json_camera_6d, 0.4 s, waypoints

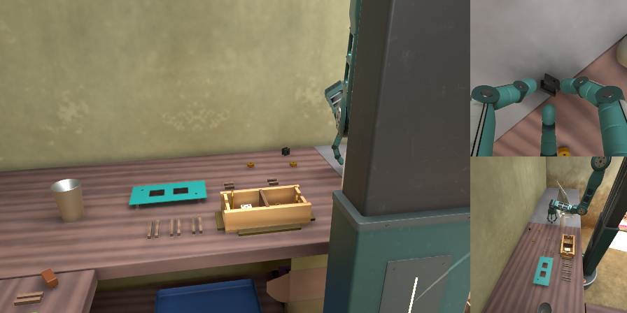R 371 18 1171, 3 92 39, -92 18 -35, 35, tips 0 -26 153, 22 13 152, -22 13 153. Base. Camera 534, -3 -92 -39
{"arm": {"position": [0.371, 0.018, 1.171], "rotation": [0.392, 0.353, -0.850, -0.920, 0.176, -0.351], "gripper": 0.035, "thumb": [0.000, -0.026, 0.153], "index": [0.022, 0.013, 0.152], "middle": [-0.022, 0.013, 0.153]}, "base": [0.000, 0.000, 0.000]}

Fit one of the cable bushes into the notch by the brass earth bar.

{"arm": {"position": [0.372, 0.036, 1.179], "rotation": [0.391, 0.353, -0.850, -0.920, 0.175, -0.351], "gripper": 0.023, "thumb": [0.000, -0.018, 0.153], "index": [0.018, 0.011, 0.152], "middle": [-0.016, 0.009, 0.153]}, "base": [0.000, 0.000, 0.000]}
